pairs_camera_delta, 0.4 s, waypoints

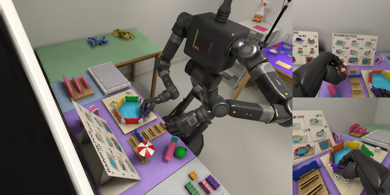R -11 105 1072, -39 92 8, -91 -40 14, 3, tips 15 38 125, 21 57 126, 4 55 126, -13 53 122, -27 55 109. L 106 117 782, -54 22 81, 65 -49 57, 18, tips 15 -30 125, 21 -63 125, 4 -63 126, -12 -63 122, -27 -65 109. Base. Camera 884, 8 -71 -70

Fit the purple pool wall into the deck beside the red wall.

R: position x=+0 y=+1 z=+1 rotation rx=+0.1 ry=+0.1 rz=-0.1 grip=+14 thumb thumb_x=+0 thumb_y=-8 thumb_z=-1 index index_x=+0 index_y=+7 index_z=-1 middle middle_x=+0 middle_y=+7 middle_z=-1 ring ring_x=+0 ring_y=+9 ring_z=+0 little little_x=+0 little_y=+9 little_z=+0 | L: position x=+0 y=+0 z=+0 grip=-1 thumb thumb_x=+0 thumb_y=+0 thumb_z=+0 index index_x=+0 index_y=+0 index_z=+0 ring ring_x=+0 ring_y=+0 ring_z=+0 little little_x=+0 little_y=+0 little_z=+0 | base forward=+0 left=+0 turn_left=+0.0
